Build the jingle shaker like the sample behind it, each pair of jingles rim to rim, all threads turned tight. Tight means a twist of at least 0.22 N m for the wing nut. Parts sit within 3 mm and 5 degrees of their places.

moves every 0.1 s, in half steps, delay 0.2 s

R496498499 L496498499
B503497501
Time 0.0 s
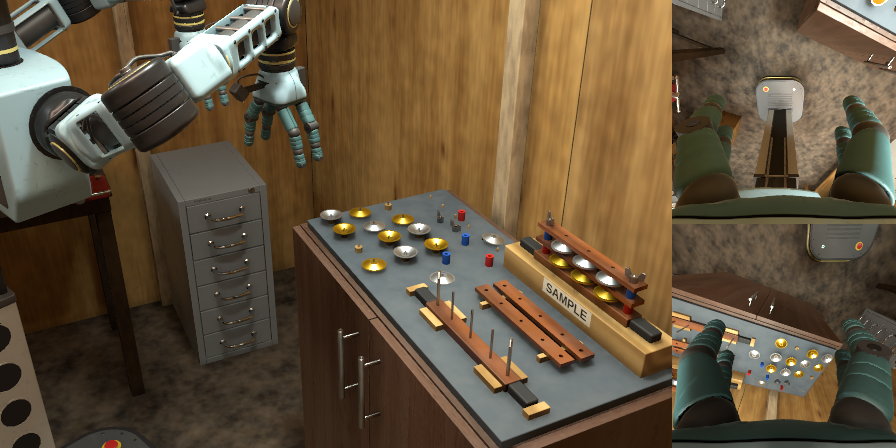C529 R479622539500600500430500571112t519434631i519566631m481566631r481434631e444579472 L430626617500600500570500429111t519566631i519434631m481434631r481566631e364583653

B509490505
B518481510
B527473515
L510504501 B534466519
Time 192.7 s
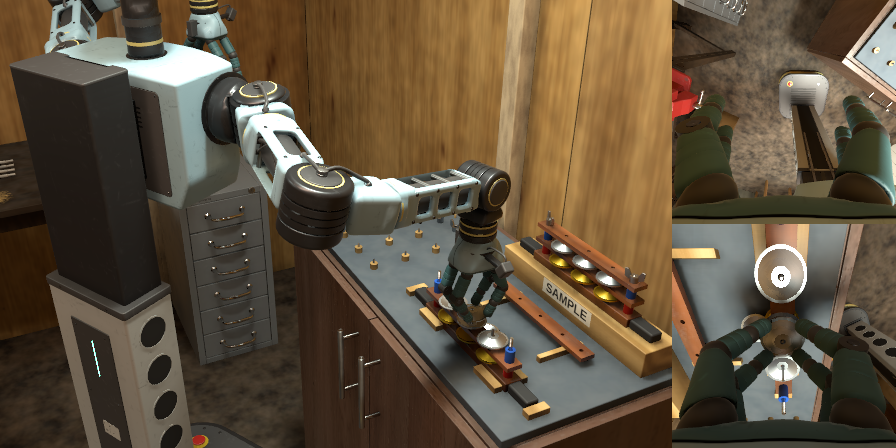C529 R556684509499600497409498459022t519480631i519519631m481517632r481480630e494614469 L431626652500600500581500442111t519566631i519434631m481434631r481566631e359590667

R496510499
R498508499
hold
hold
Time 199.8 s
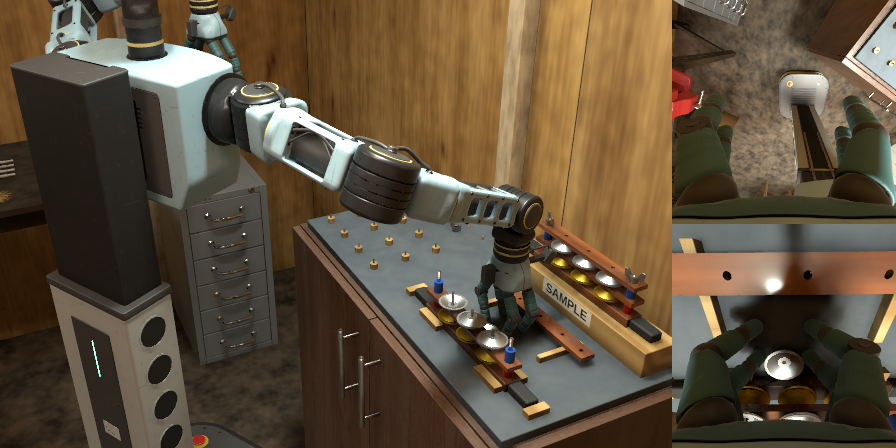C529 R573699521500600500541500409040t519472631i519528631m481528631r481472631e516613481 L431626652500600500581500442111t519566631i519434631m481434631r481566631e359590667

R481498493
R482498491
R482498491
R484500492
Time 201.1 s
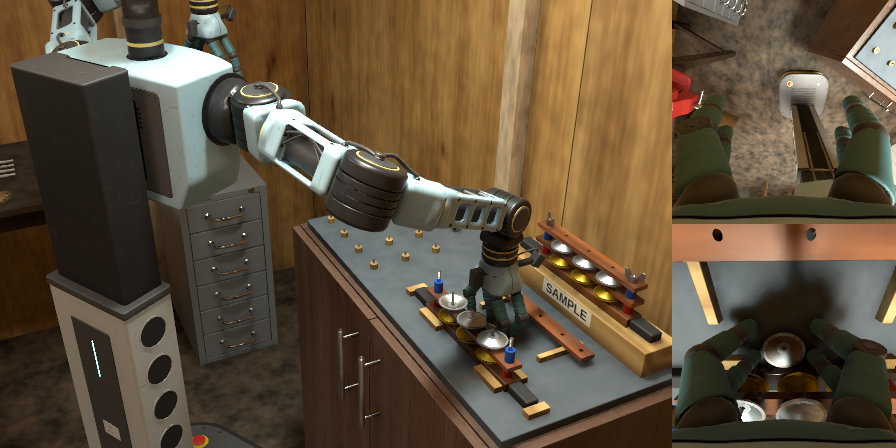C529 R568700518500600500541500409051t519466631i519533631m481533631r481466631e511613477 L431626652500600500581500442111t519566631i519434631m481434631r481566631e359590667

Rt500499499i500499499m500497499r500504498
Rt500502499i500494498m500491498r500510497
Rt500507499i500490498m500488498r500513497
Rt500508499i500489498m500488498r500513498
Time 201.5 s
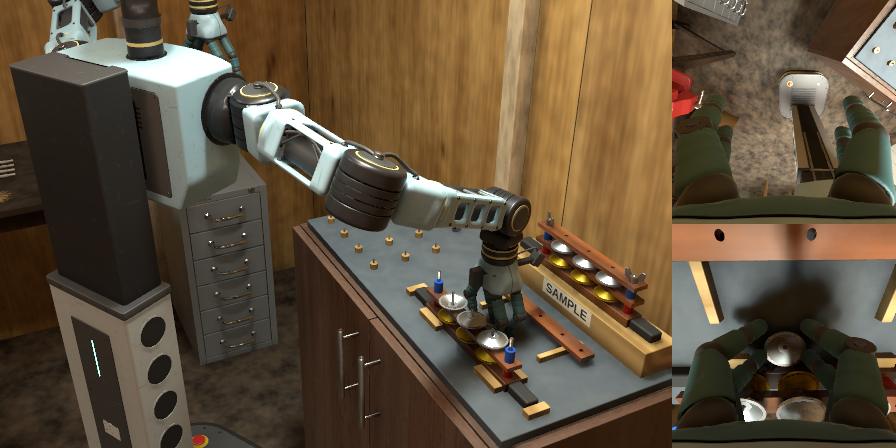C529 R568699518500600500541500409033t519475631i519524630m481526631r481474631e511613477 L431626652500600500581500442111t519566631i519434631m481434631r481566631e359590667

Rt500506499i500491498m500488497r500512498
Rt500504499i500494498m500487496r500513497
Rt500496501i500507502m500497500r500502500
R502502501t500495502
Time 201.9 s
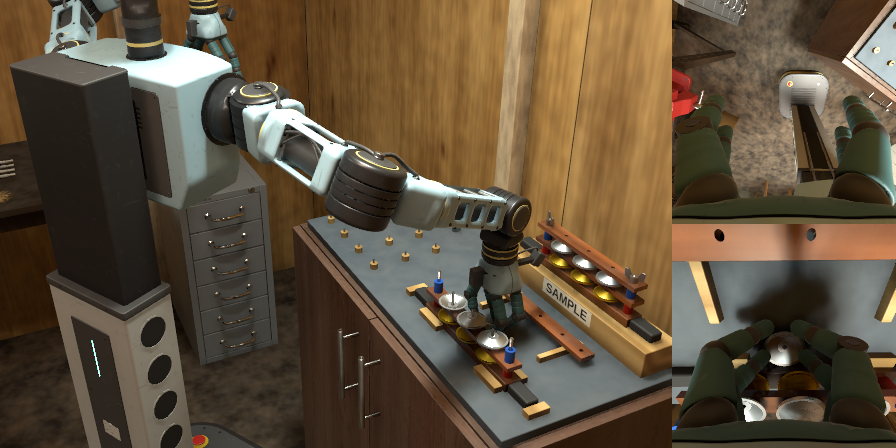C529 R568699518500600500541500409013t519484629i519512628m481524631r481477631e511613477 L431626652500600500581500442111t519566631i519434631m481434631r481566631e359590667

R508502502i500508503
R513500505m500496500r500503501
R518500509m500495500
R520500509r500504500
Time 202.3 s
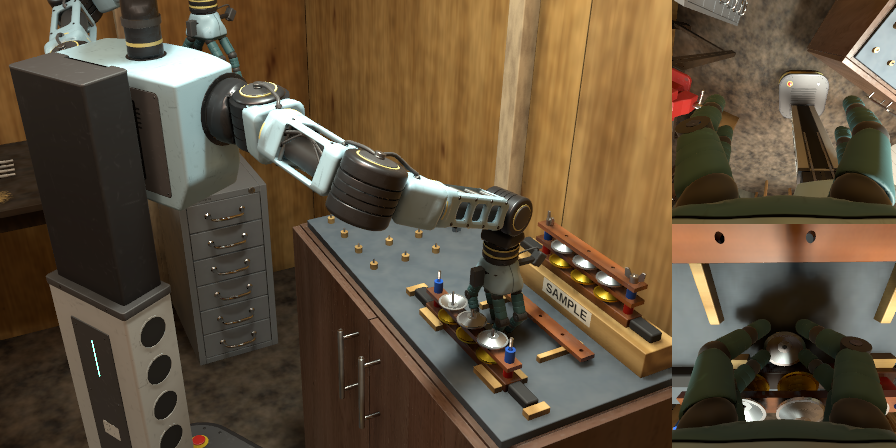C529 R568699518499600500541500409025t519479631i519520630m481523631r481477631e511613478 L431626652500600500581500442111t519566631i519434631m481434631r481566631e359590667

R518502509m500495500
R515502506m500494499r500505499
hold
Rr500505499
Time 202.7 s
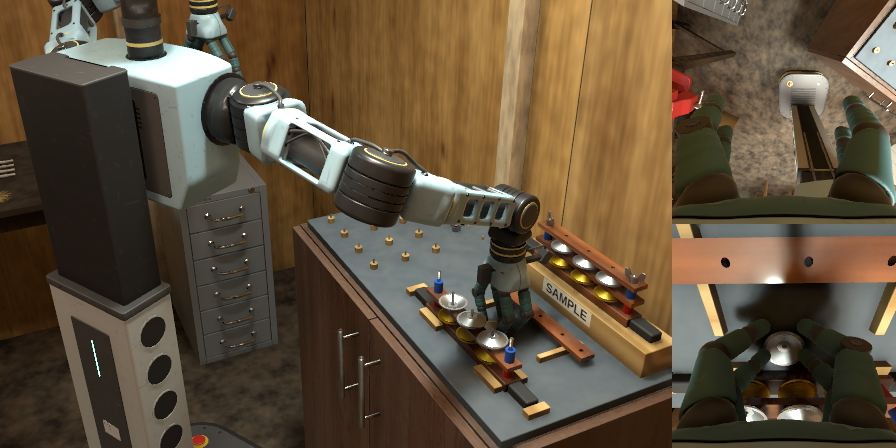C529 R571699520499600500541500409026t519479631i519521631m481523632r481477632e514613480 L431626652500600500581500442111t519566631i519434631m481434631r481566631e359590667

Rm500493498r500506499
hold
R500502500m500492498r500507499
R498500499500500500500r500507498
hold
Rr500508498
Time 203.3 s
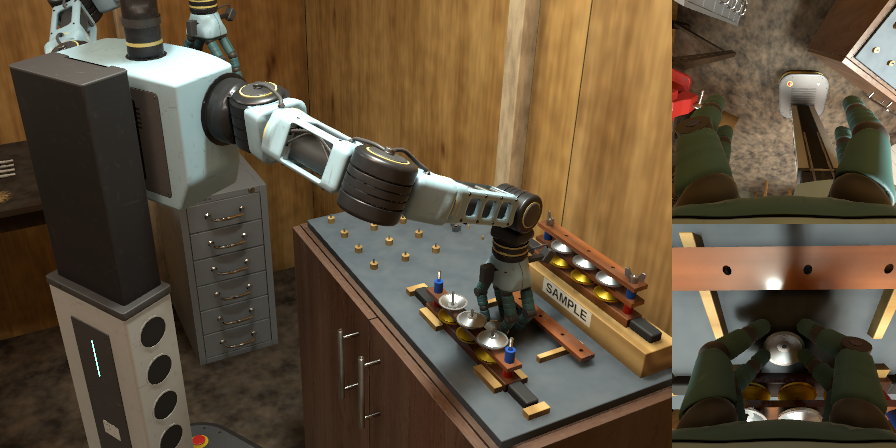C529 R572699520499600500541500409026t519479631i519521631m481523632r481477632e515613481 L431626652500600500581500442111t519566631i519434631m481434631r481566631e359590667

Rm500491497
R498498499r500509498
hold
Rm500490497r500510497
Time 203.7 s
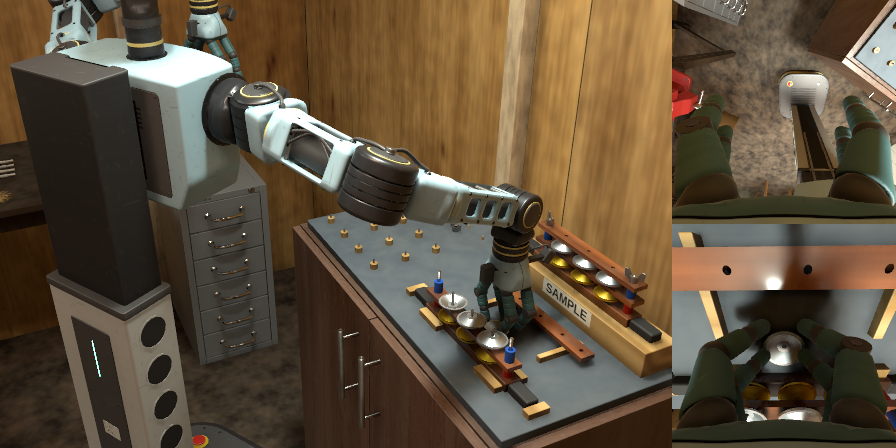C529 R572699520499600500541500409026t519479631i519521631m481523632r481477632e515613481 L431626652500600500581500442111t519566631i519434631m481434631r481566631e359590667

hold
Rt500493500i500508500m500497498r500503498
Rt500489500i500511500m500503498r500498498
Rm500504498r500496498
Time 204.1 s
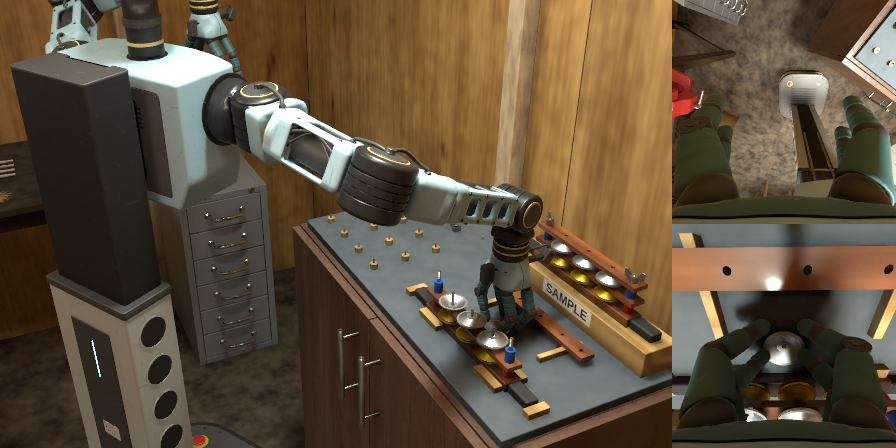C529 R572699520499600500541500409026t519479631i519521631m481523631r481477632e515613481 L431626652500600500581500442111t519566631i519434631m481434631r481566631e359590667

Ri500506500m500506499r500495499
Rm500507501r500493501
Rm500506501
R496498499m500504501r500496501
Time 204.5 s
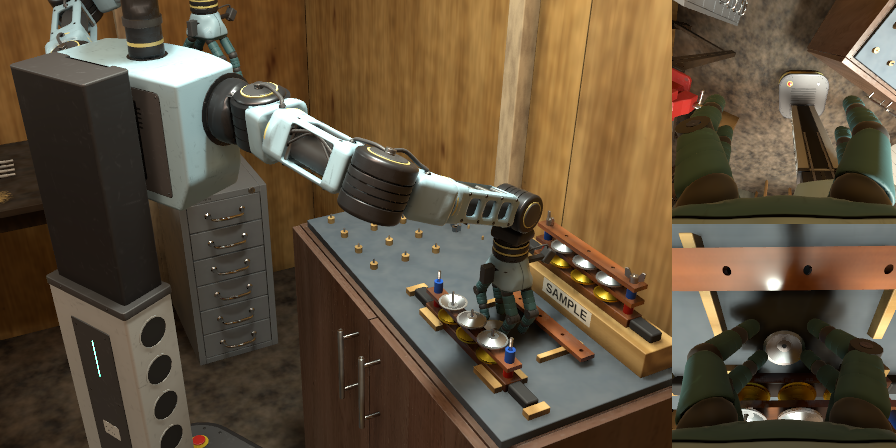C529 R572699520499600500541500409047t519468631i519531631m481528630r481472630e515613480 L431626652500600500581500442111t519566631i519434631m481434631r481566631e359590667

R491500496
R485502494501500498500
R480502491
R480500491
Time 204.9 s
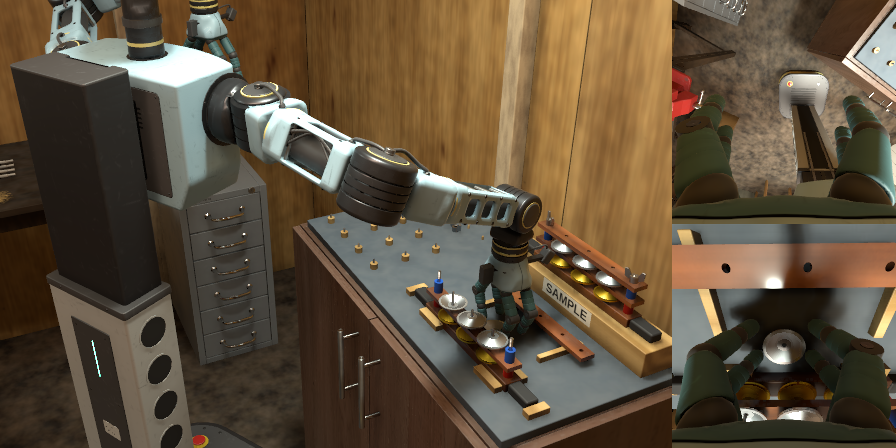C529 R571699520500600500541500409047t519468631i519532631m481531631r481469631e514613480 L432626652500600500581500442111t519566631i519434631m481434631r481566631e359590667

R483498494
hold
hold
hold
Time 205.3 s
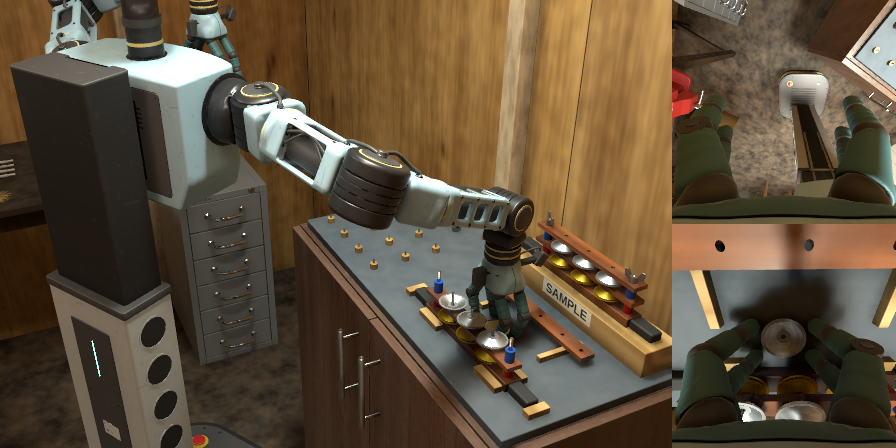C529 R569699519500600500541500409047t519468631i519532631m481532631r481469631e512613478 L431626652500600500581500442111t519566631i519434631m481434631r481566631e359590667

Rt500505500i500495500m500495500r500505500
hold
Rt500505500i500495500r500505500
R498498499t500505500i500495500m500495500r500505500
Rt500505500i500495500m500495500r500505500
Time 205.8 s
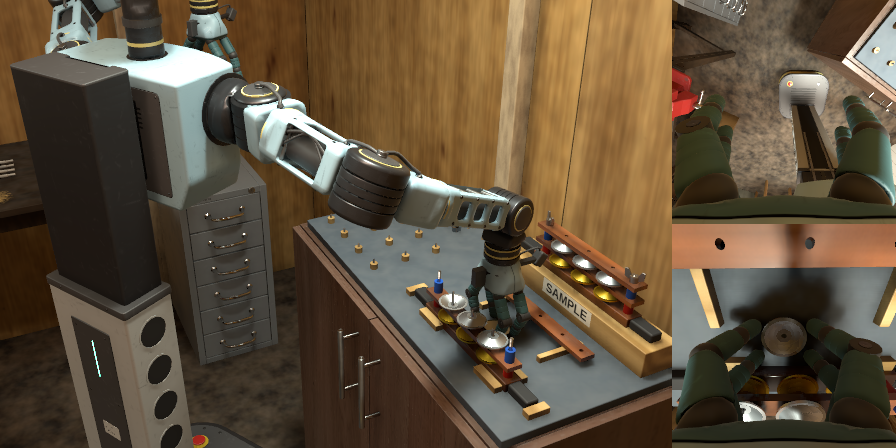C529 R569699519500600500541500409041t519471631i519529631m481529631r481471631e512613478 L432626652500600500581500442111t519566631i519434631m481434631r481566631e359590667

Rt500505500i500495500r500505500
Rt500505500i500495500m500496500r500505500
Rt500505500i500495500m500496500r500505500
Rt500505500i500499500m500496500r500505500
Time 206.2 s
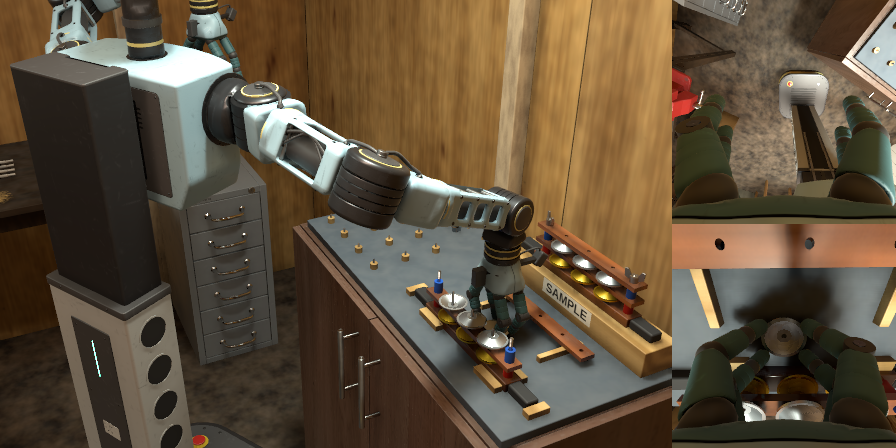C529 R569699519500600500541500409030t519477631i519524631m481524631r481477631e512613478 L431626652500600500581500442111t519566631i519434631m481434631r481566631e359590667

Rt500506500i500501500m500496500r500505500
Rt500506500m500496500r500505500
Rt500501500m500501500r500505500
Rr500506500
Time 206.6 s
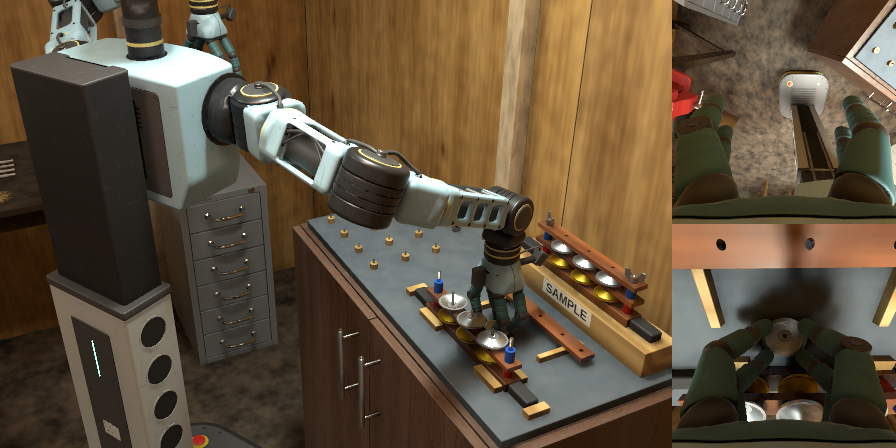C529 R569699519500600500541500409023t519483632i519522631m481520631r481482631e512613478 L431626652500600500581500442111t519566631i519434631m481434631r481566631e359590667

Rt500503499i500498499m500498499r500502499
Rt500506498i500493498m500493498r500506497
Rt500509497i500488497m500487497r500511496
R499496498t500511496i500486496m500485495r500513495
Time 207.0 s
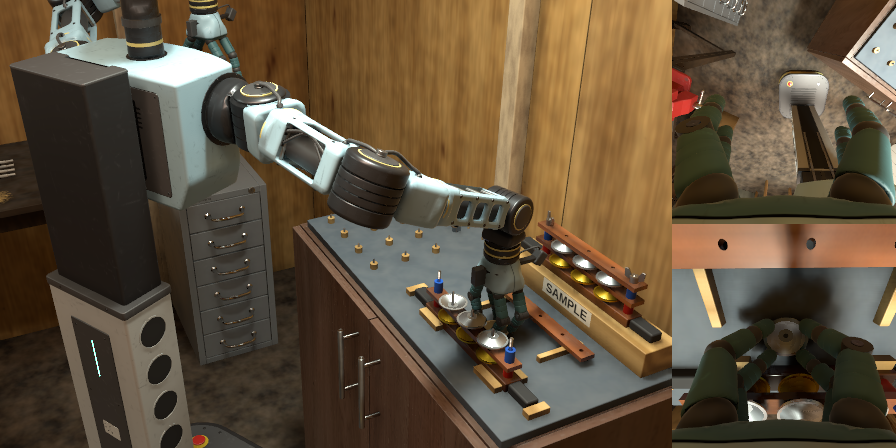C529 R569699519500600500541500409023t519483632i519522631m481521631r481484632e512613478 L431626652500600500581500442111t519566631i519434631m481434631r481566631e359590667

R498480499r500513495
R498456499m500485495
R498418499e475500483
R496386501e475496483
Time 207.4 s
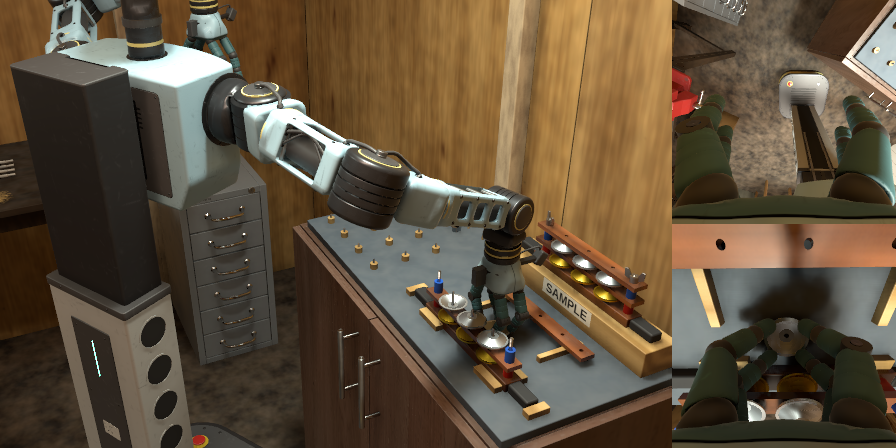C529 R569698519500600500541500409020t519485631i519521631m481520631r481485631e512613478 L432626652500600500581500442111t519566631i519434631m481434631r481566631e359590667

R492364506500504500500e479496486
R486364515500512500500e489494493
R477386531500532500500e498500499
R469416546499554502500
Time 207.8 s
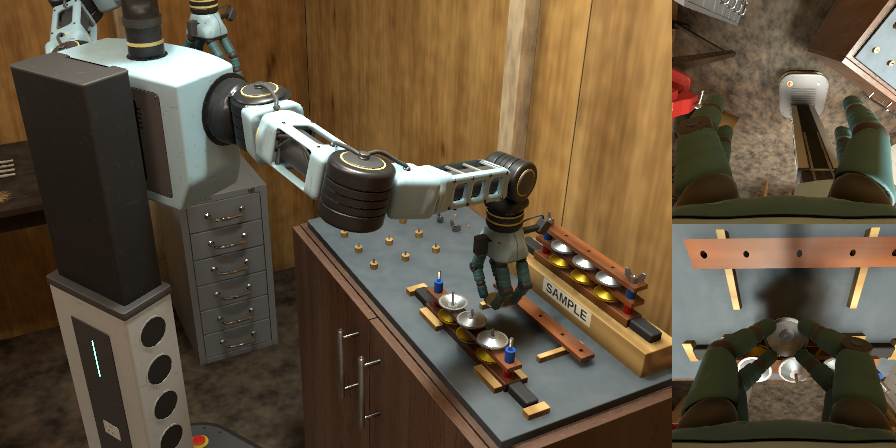C529 R568677519501600500540500408020t519485631i519521631m481520631r481485631e506612474 L431626652500600500581500442111t519566631i519434631m481434631r481566631e359590667

R460444558499570502500
R454462566499576502500
R450474572500576500500
R449482576500576500500e526500517
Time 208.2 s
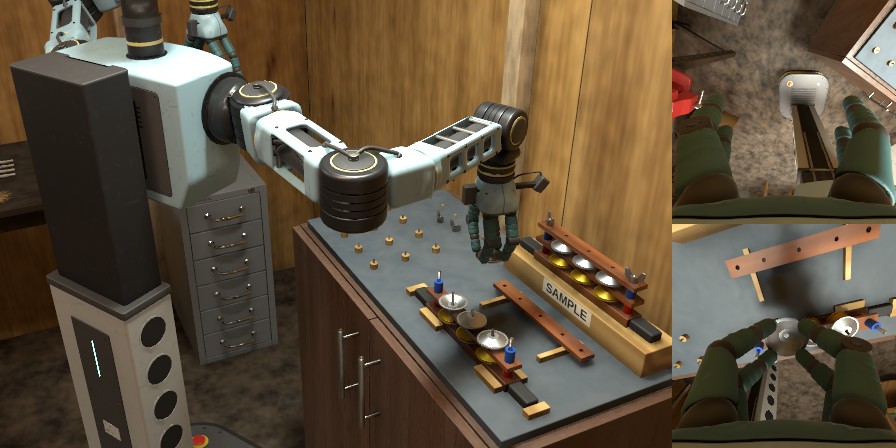C529 R564664526500600500514500401020t519485631i519521631m481520631r481485631e507611475 L431626652500600500581500442111t519566631i519434631m481434631r481566631e359590667

R447484575502576501500e528504520
R447486575502576501500
R447486575502576501500
R447486575502576501500
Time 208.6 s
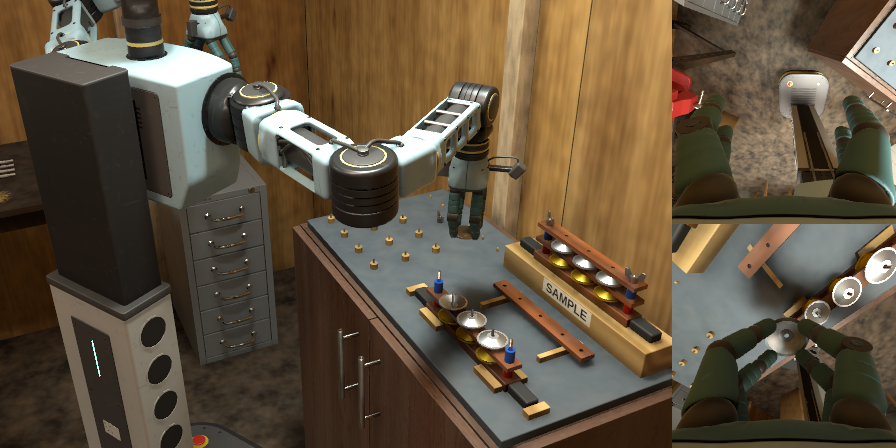C529 R555660539500600499467500406020t519485631i519521631m481520631r481485631e511611477 L431626652500600500581500442111t519566631i519434631m481434631r481566631e359590667

R447486575502578501500
R450486572502574501500
R457488561502564501500
R467492547501550502500
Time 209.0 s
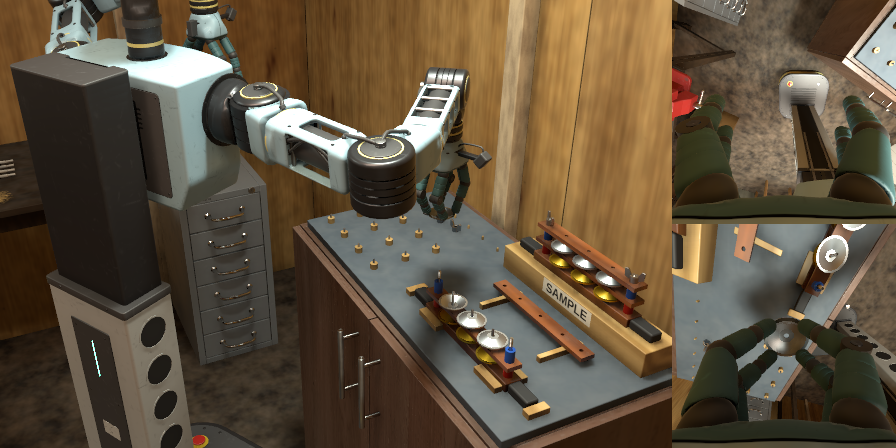C529 R547658553501600500428500431020t519485631i519521631m481520631r481485631e518610482 L431626652500600500581500442111t519566631i519434631m481434631r481566631e359590667

R478494527499530502500
hold
R496498501500504500500
hold
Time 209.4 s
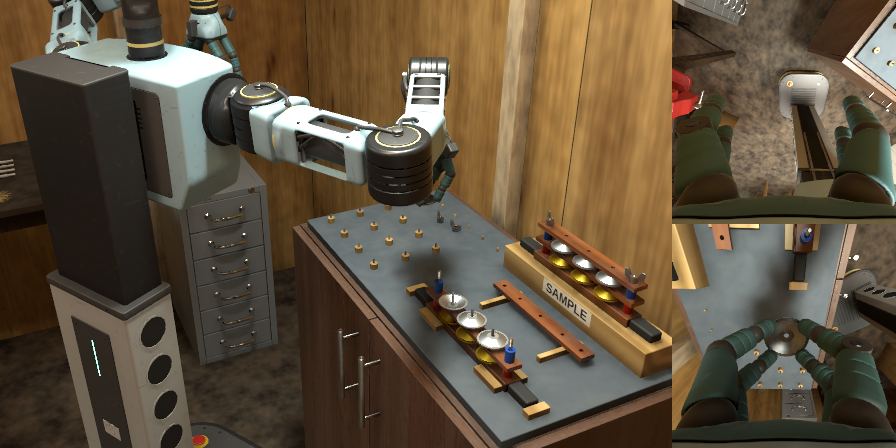C529 R541656562500600500409500458020t519485631i519521631m481520631r481485631e523609488 L431626652500600500581500442111t519566631i519434631m481434631r481566631e359590667

hold
R498498501
R497498503 B500499499
R496498507 B500498498
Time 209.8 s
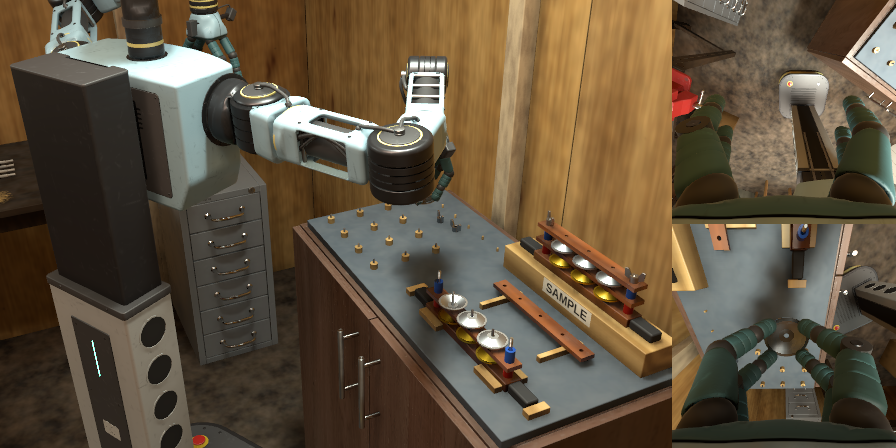C529 R540656563500600500409500459020t519485631i519521631m481520631r481485631e524609489 L431626652500600500581500442111t519566631i519434631m481434631r481566631e359590667

R495500511502498501500 B499497496
R492500516502496501500 B499496494
R488500522500496500500 B498495493
R487498527500496500500 B498494491
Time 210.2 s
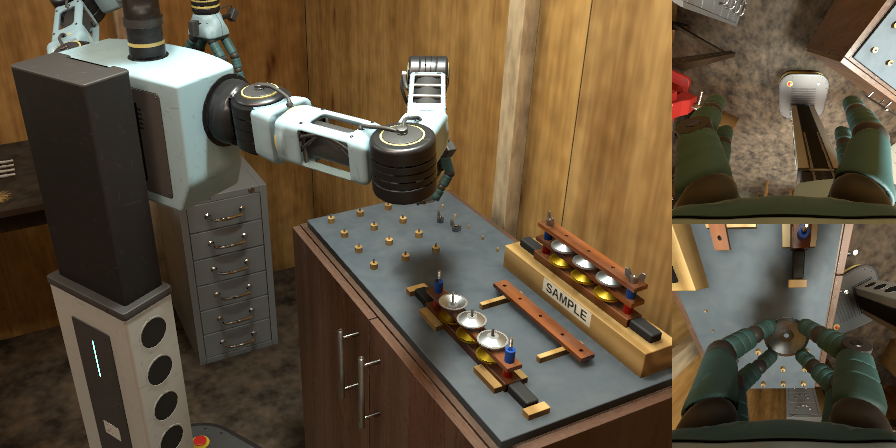C529 R541656563500600500409500460020t519485631i519521631m481520631r481485631e524608488 L433626652500600500581500441111t519566631i519434631m481434631r481566631e360590666

R485498533500496500500 B498493490
R484498539500494500500 B498492488
R482500545500494500500 B497491487
R481500549502492501500 B497490486
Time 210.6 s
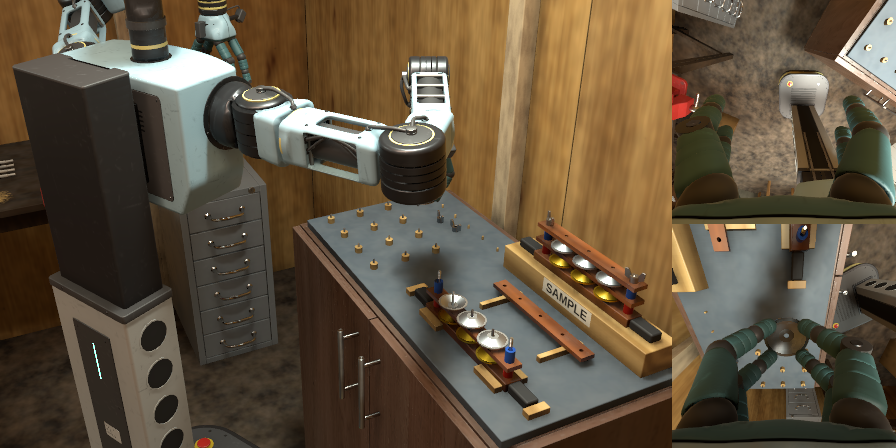C529 R540656562500600500409500460020t519485631i519521631m481520631r481485631e528608487 L437626649500600500579500439111t519566631i519434631m481434631r481566631e365590666

R478498552502492501500 B497490485
R477498556502492501500 B497489483
R476498562500492500500e530490560 B496488482
R475500564501492498500e531488564 B496487481
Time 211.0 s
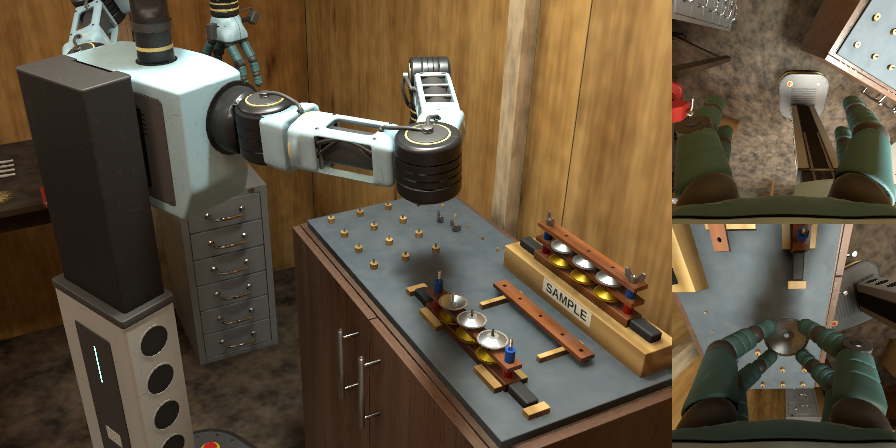C529 R541656562500600500409500459020t519485631i519521631m481520631r481485631e533607486 L444626644500600500576500435111t519566631i519434631m481434631r481566631e372590664

R472498567501490498500e531486570 B496486480
R470498569502490501500 B496486479
R471498573502490501500 B495485479
R470500577502490501500 B495485478
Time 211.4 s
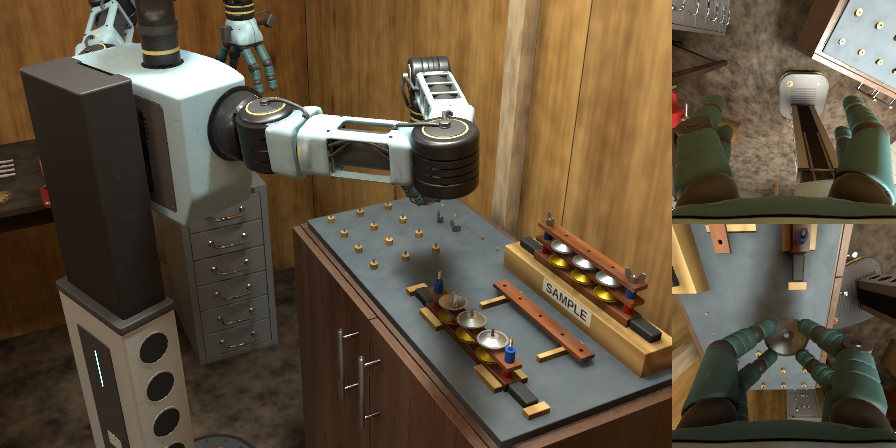C529 R541656562500600499408500460020t519485631i519521631m481520631r481485631e538605485 L453626637500600500572500431111t519566631i519434631m481434631r481566631e382590662

R467500578502488501500 B495484478
R467498578502488501500 B495484477
R467498580501488498500 B495484477
R467498580501488498500 B496484477
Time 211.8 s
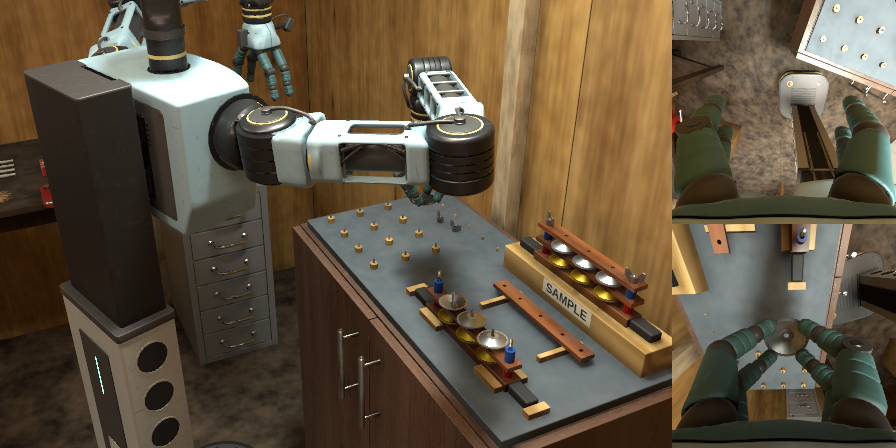C529 R541656561500600500408499460020t519485631i519521631m481520631r481485631e544604485 L464626627500600500567500425111t519566631i519434631m481434631r481566631e397590657

R466498582502488501500 B496484477
R468500583502488501500e507488584 B495484476
R467500580502488501500e503490582 B495484476
R467498578502490499500 B495484477
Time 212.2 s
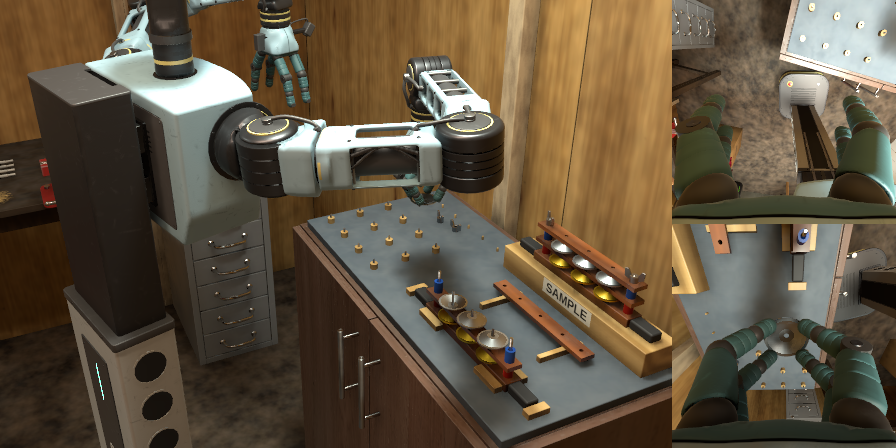C529 R541656562500600500409499460020t519485631i519521631m481520631r481485631e547603485 L474626618500600500561500421111t519566631i519434631m481434631r481566631e409590652

R467498578502490499500 B495485478
R469498579502490501500 B495485478
R468498576500488500500 B495485478
R471498573500488500500 B496485479
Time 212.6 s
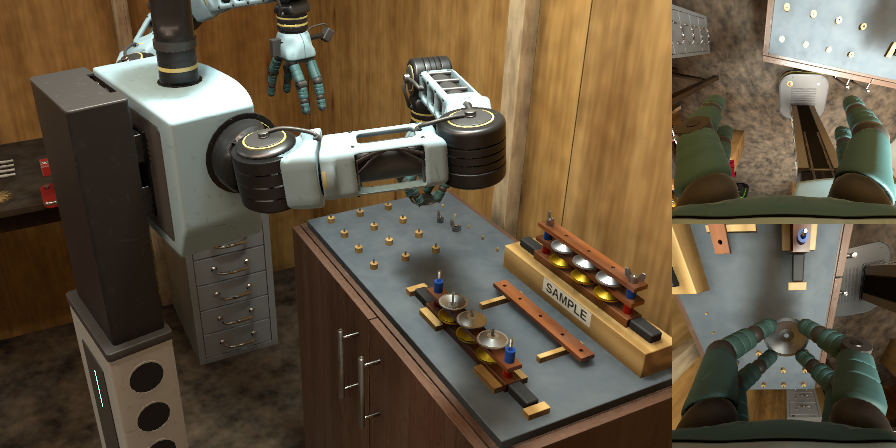C529 R541656562500600500408500460020t519485631i519521631m481520631r481485631e546602485 L482626607500600500555500417111t519566631i519434631m481434631r481566631e420590646

R472498569502490499500 B496486480
R472500567502492499500 B496487480
R473500563502492499500 B496487481
R474498561502492501500 B496488483
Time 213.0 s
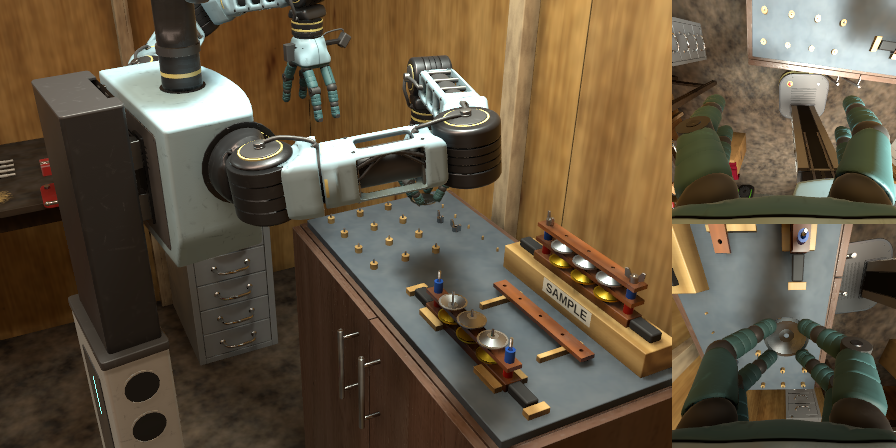C529 R541656562500600500408500460020t519485631i519521631m481520631r481485631e545602485 L490626598500600500550500413111t519566631i519434631m481434631r481566631e429590640

R477498556502492501500 B497489484
R478498552500492500500 B497490485
R481500549501492498500 B497490486
R482500545 B497491487
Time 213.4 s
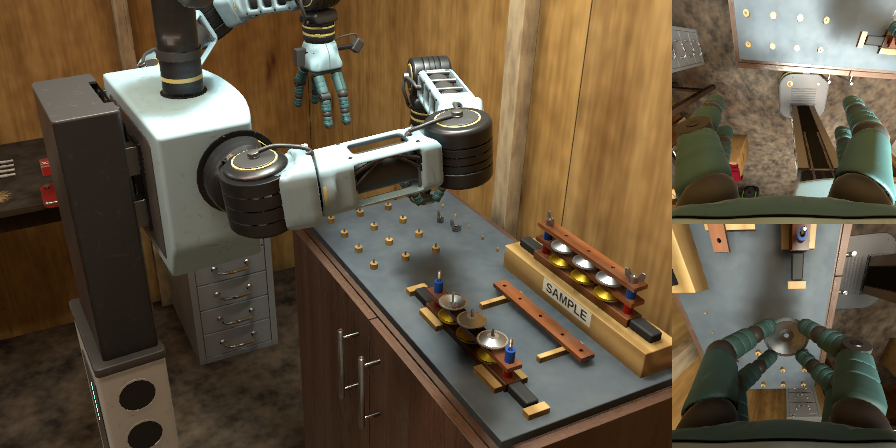C529 R541656562500600500408499460020t519485631i519521631m481520631r481485631e542602486 L495626590500600500545500411111t519566631i519434631m481434631r481566631e437590635

R482498537502494499500 B498492489
R485498533502494501500 B498494491
R487500527 B498495492
R490500524500496500500 B499495493
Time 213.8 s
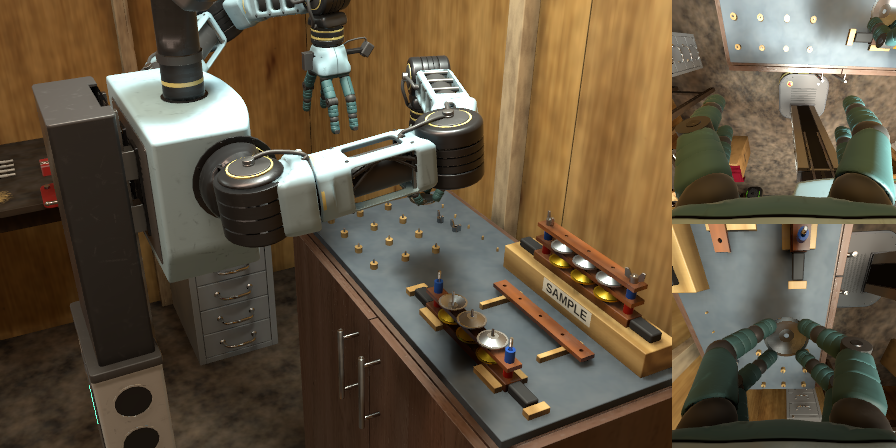C529 R541656562500600500409500459020t519485631i519521631m481520631r481485631e539602486 L498626584500600500542500409111t519566631i519434631m481434631r481566631e442590631

R491498518 B499496495
R495498511 B499498496
hold
R496498501
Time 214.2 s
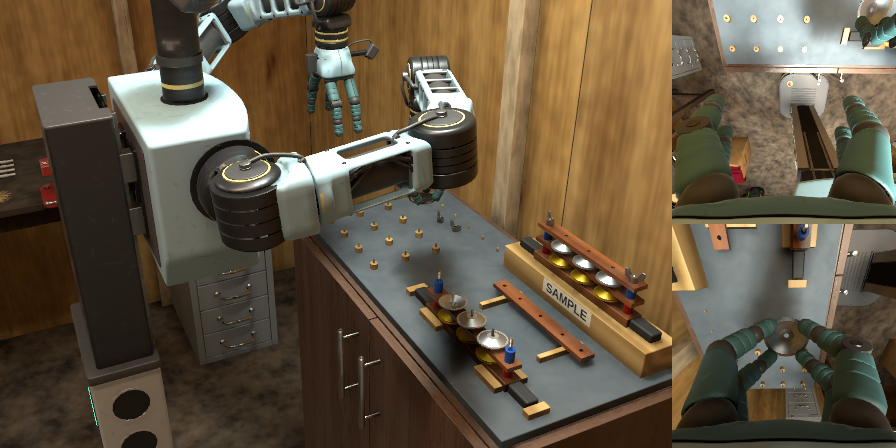C529 R541656563500600500409500459020t519485631i519521631m481520631r481485631e537602486 L500626581500600500541500409111t519566631i519434631m481434631r481566631e444590630

hold
hold
hold
hold
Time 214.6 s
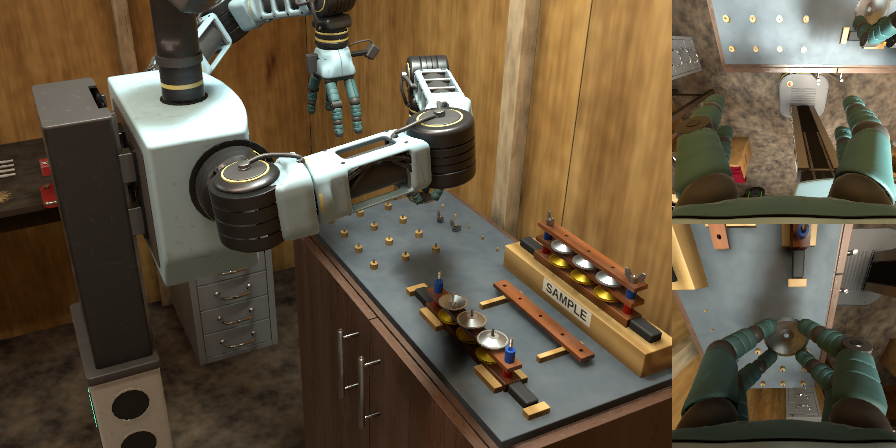C529 R540656563500600500409500459020t519485631i519521631m481520631r481485631e537602486 L500626581500600500541500409111t519566631i519434631m481434631r481566631e444590630

R500498494512492495500 L505506497492504492500t500489500i500511500m500511500r500489500
R500500492523482492500 L513514499484508483500t500488500i500512500m500512500r500488500
R501500488534474488500 L521522499475510477500t500489500i500511500m500511500r500489500
R500500485541470486500 L527528499472512472500t500489499i500511499m500511499r500489499
R500498485548466484500 L535536499467514469500t500489500i500511500m500511500r500489500
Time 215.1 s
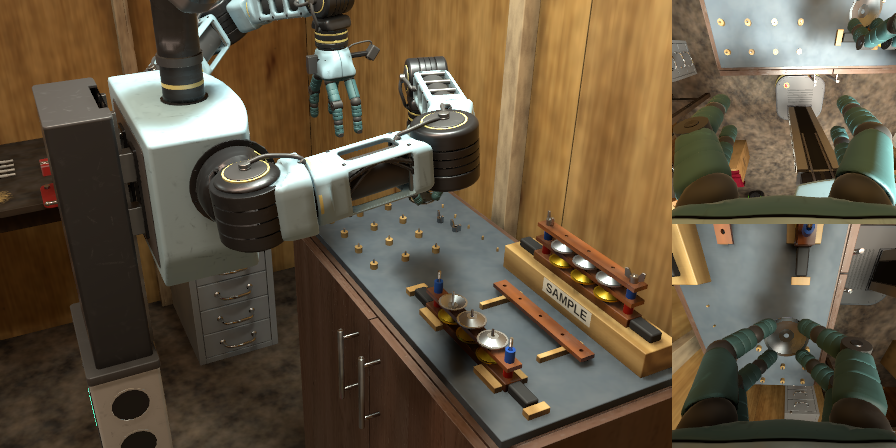C529 R541656563502600506411505456020t519485631i519521631m481520631r481485631e538602483 L501627581504600495539494408100t519558632i519441632m481441632r481559632e442592631

R500498484551462480500 L539542500464516466500t500488500i500511500m500511500r500489500
R502500484555458479500 L541544500461518461500t500488500i500512500m500512500r500488500
R502502484559454478500 L543546501457520458500t500488500i500511500m500511500r500488500
R503502482562452477500 L545546501454520455500t500489500i500511500m500511500r500488500
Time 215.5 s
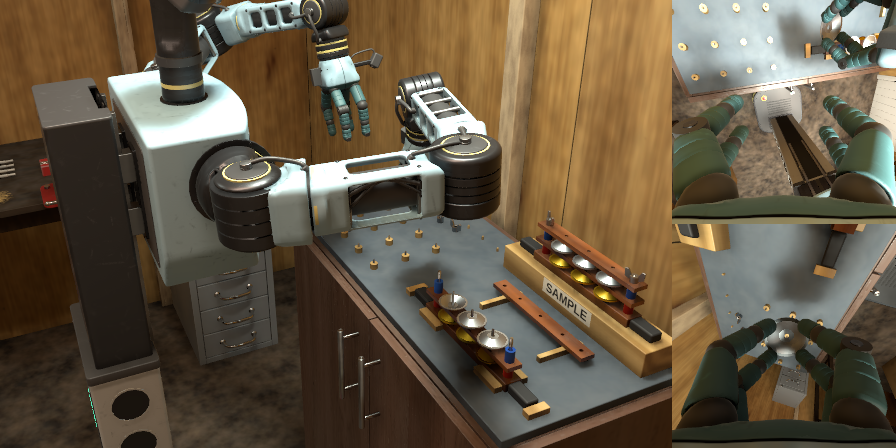C529 R541656562509594534423528443020t519485631i519521631m481520631r481485631e543605467 L507633581520595475528470409074t519544631i519454631m481454631r481546631e433600634

R503502482564450475500 L545548501452520454500t500495500i500506500m500506500r500495500
R505504483566450476500 L545548501452520454500t500496500i500505500m500505500r500495500
R504506485566450478500 L545550503454520455500t500499500i500502500m500502500r500498500
R506506485562454477500 L545548503456518455500t500491499i500513498m500513498r500487498
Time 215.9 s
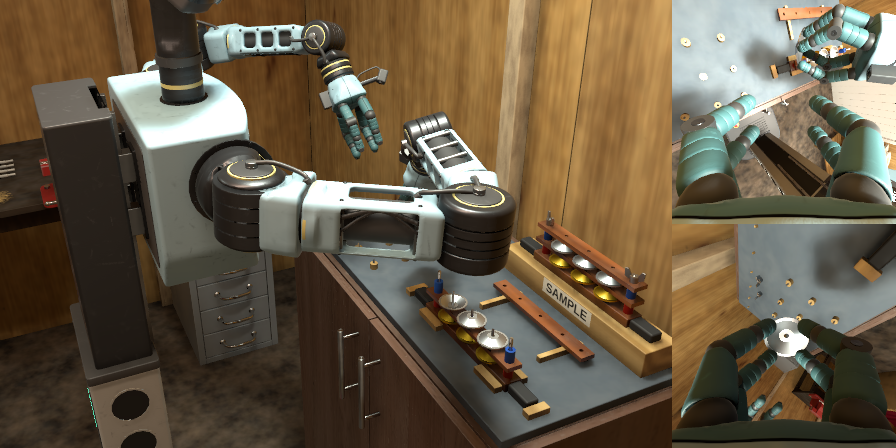C529 R541656560504570571450563441020t519485631i519521631m481520631r481485631e541616442 L517642580539573443501438421049t519532631i519466631m481466631r481534631e422609634

R509504488559458478500e464582455 L545546501457516458500t500499500i500503500m500503500r500497500
R511504490557460480500e453618475 L544544497459514460500t500501500
R511506490557460480500 L541542492460514463500e550554492
R509504490555462481500 L539536485464514464500e553560487
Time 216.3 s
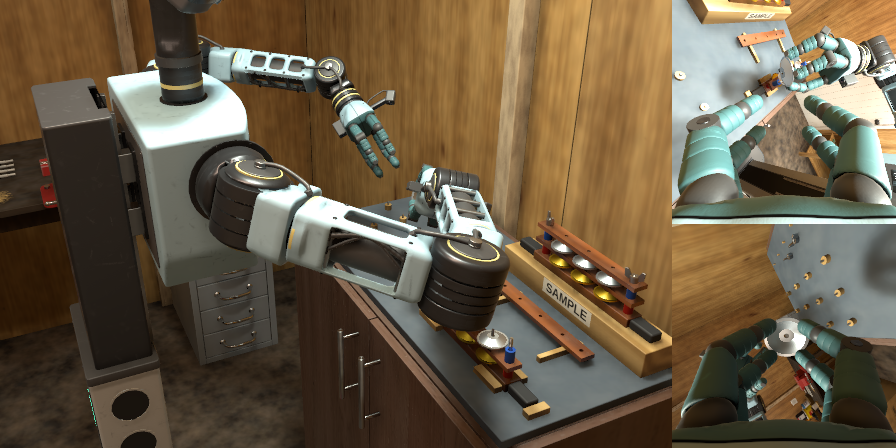C529 R542656558488540591476588458020t519485631i519521631m481520631r481485631e535630432 L525650580546543422475422442038t519527631i519473631m481473631r481527631e425618634

R507502489552464483500 L536530481465514466500
R504500491547468487500 L532522473469512469500
R502500492542472488500 L527514470472510472500
R501500496529480491500 L521508468482506481500
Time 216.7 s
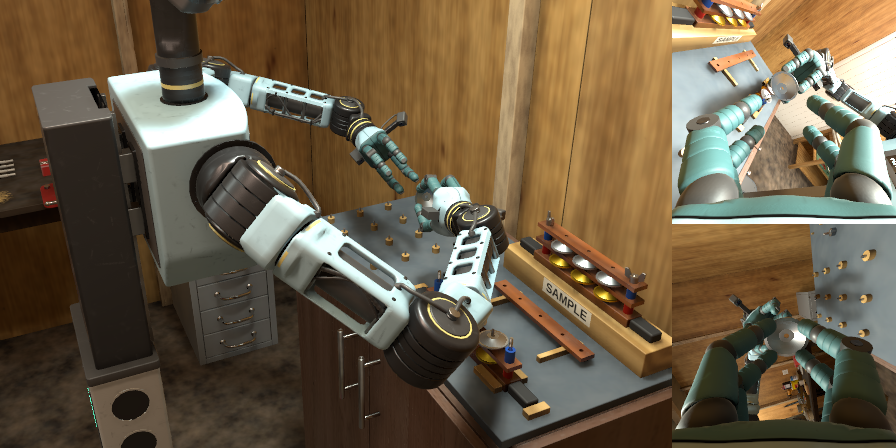C529 R543657557471517594493598481020t519485631i519521631m481520631r481485631e528645434 L531655578544518412456419461043t519530631i519470631m481470631r481529631e433626632

R499498498 L516504469
L512502468
R497498497502500501500 L510500471
L508500479500500500500
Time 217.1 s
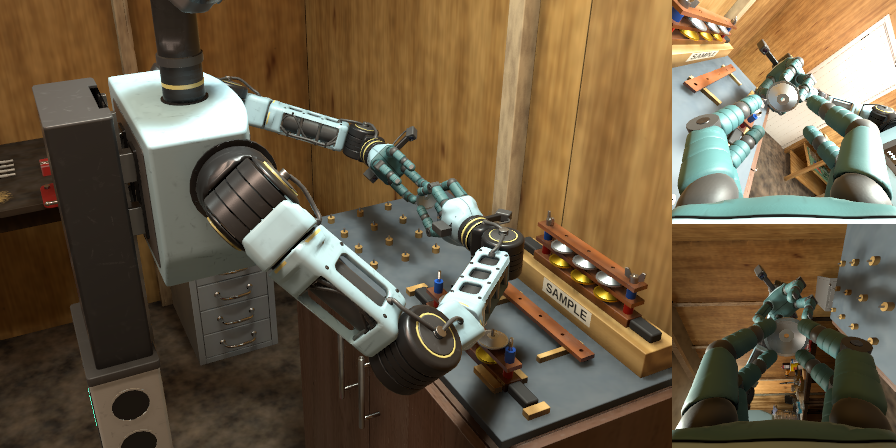C529 R544657556459500591500600500020t519485631i519521631m481520631r481485631e525652441 L536657572541500409444421474043t519530631i519470631m481470631r481529631e441634628

hold
hold
L499498498
hold
